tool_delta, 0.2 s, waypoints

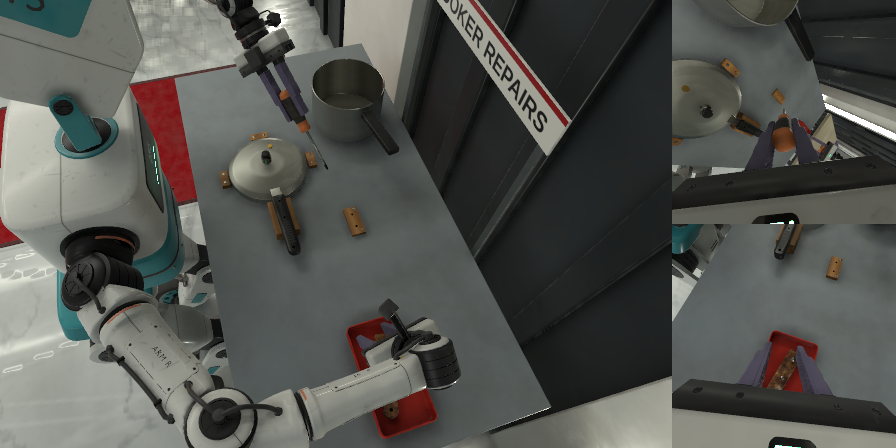R 99 874 260, -23 88 41, 88 1 48, 45. L -72 735 727, 48 69 -54, 77 -62 -10, 29. Base. Camera 971, 2 86 51, 100 -2 0

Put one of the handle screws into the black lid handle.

R463503489502495495500 L500500499500500500490
